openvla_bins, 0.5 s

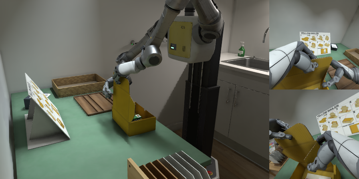R -101 19 1235, 39 67 -64, -89 10 -44, 66, tips 11 4 133, 24 86 135, 6 86 135, -12 87 132. L -83 -58 1164, -33 51 80, 90 -8 43, 0, tips 17 -42 133, 24 -55 135, 7 -55 134, -11 -54 131. Base. Camera 1396, 0 -95 -33

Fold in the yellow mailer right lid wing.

129 126 131 128 125 127 139 129 133 128 128 128 128 128 128 128 128 128 128 128 128 128 128 128 128 0 128 128 128 128 128 128 128 128 128 128 128 128 128 128 128
